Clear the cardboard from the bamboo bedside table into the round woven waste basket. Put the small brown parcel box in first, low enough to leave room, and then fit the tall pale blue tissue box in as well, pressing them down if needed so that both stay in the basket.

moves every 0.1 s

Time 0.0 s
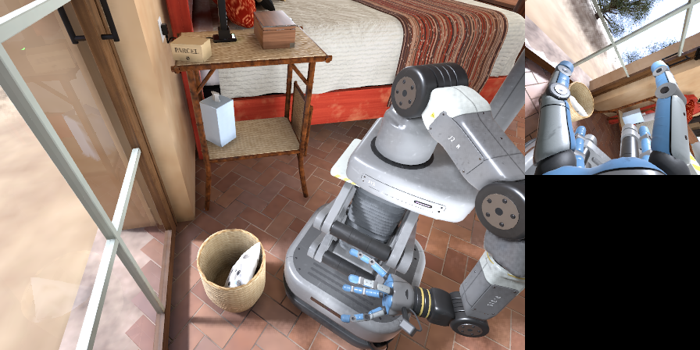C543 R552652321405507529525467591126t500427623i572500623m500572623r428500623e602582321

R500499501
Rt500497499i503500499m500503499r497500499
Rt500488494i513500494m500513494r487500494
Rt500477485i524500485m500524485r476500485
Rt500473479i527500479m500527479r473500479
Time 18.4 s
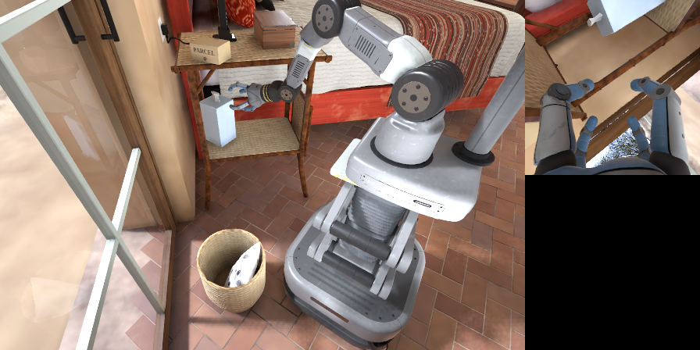C543 R474622488418536545461523411071t500458623i541500623m500542623r458500623e544542436

R493514531493515508500
R491512532493515509500
R489510531494515509500
R490507529495514508500
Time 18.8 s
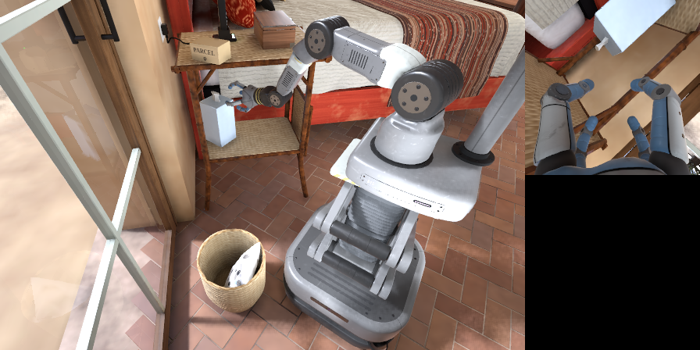C543 R470628502425531558441508420071t500458623i541500623m500542623r458500623e541555438

R492505523495511507500
R494502516497508505500
R497500508499504503500
R499499502
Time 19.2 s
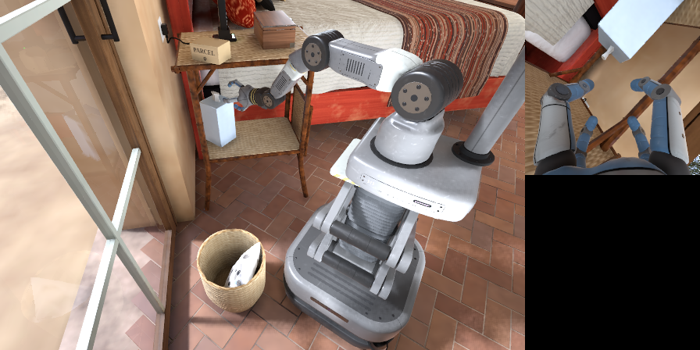C543 R468629508429529564433500426071t500458623i541500623m500542623r458500623e540563437

hold
R500498500500500500500
hold
R500498499t500494500i506500500m500506500r494500500
R500495493502498498500t500489500i512500500m500511500r489500500
R500491487504494495500i511500500
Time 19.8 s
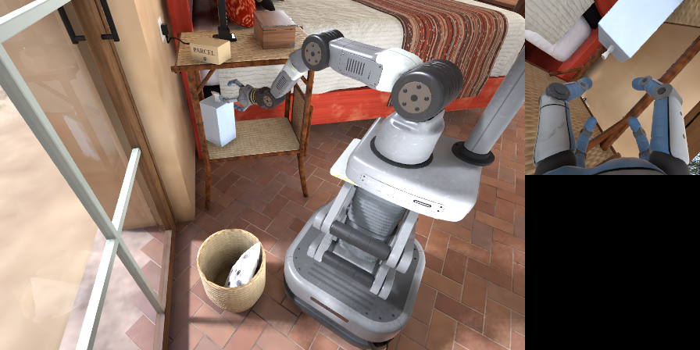C543 R468628507429529564434502425080t500453623i546500624m500546623r454500624e540562437

R500488481505491492500
R500485477506489491500
R501483473507488490500
R502483472507487490500
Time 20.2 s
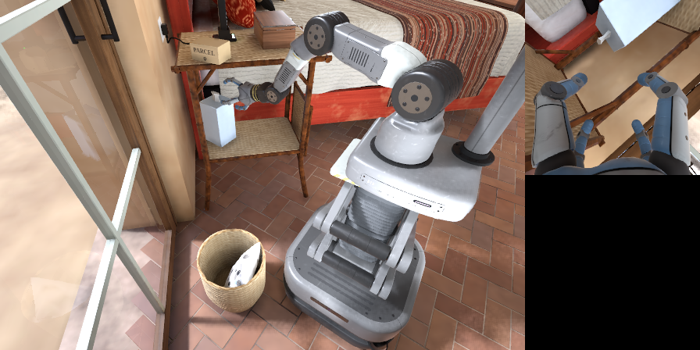C543 R468624499424533557445515418092t500447623i552500623m500553623r448500623e540550436

R502482473508487490500
R502481474508487490500
R502480475508487490500
R502479477508487490500
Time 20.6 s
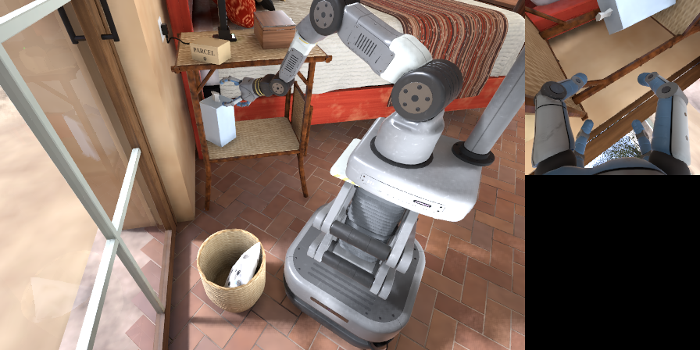C543 R469615486420539545467534412092t500447623i553500623m500553623r448500623e542538432

R502477480508487490500
R502475484509487491500
R502474489509488491500
R501472494510488490500
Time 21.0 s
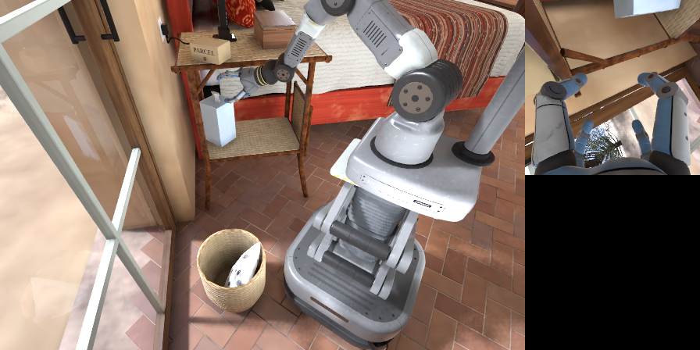C543 R470607479418544536487548413092t500447623i553500623m500553623r448500623e547527427

R501471499511489490500
R501470503511490491500
R501469506511490491500
R500470507512491492500
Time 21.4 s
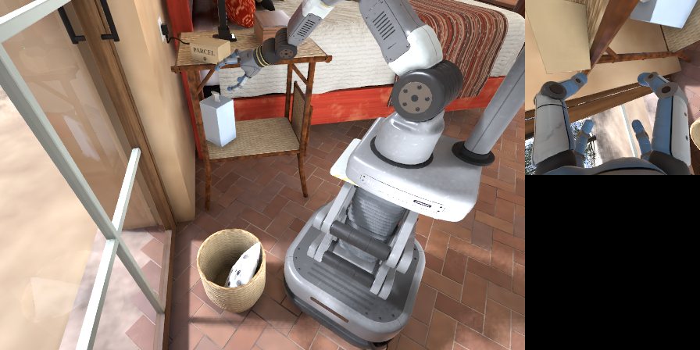C543 R470594478420551531509562422092t500447623i553500623m500553623r448500623e551519424

R499473509513491492500
R499475512513491492500
R499478516513491492500
R498481520514492492500
